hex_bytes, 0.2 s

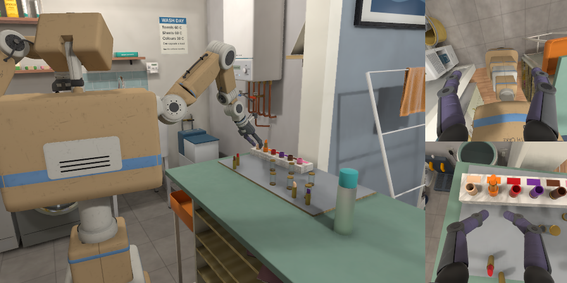R 201 409 1360, 49 81 32, 55 1 -84, 26, tips 0 -22 146, 0 21 147. L -610 216 1229, 0 100 0, 93 0 35, 126, tips 0 75 146, 0 -74 147. Base. Camera 501, -1 27 96, 100 2 0

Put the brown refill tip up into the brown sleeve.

64484969D7E86AE848C9E8008008008008008007FB7FD7FE800800800000800800800800800800800800800
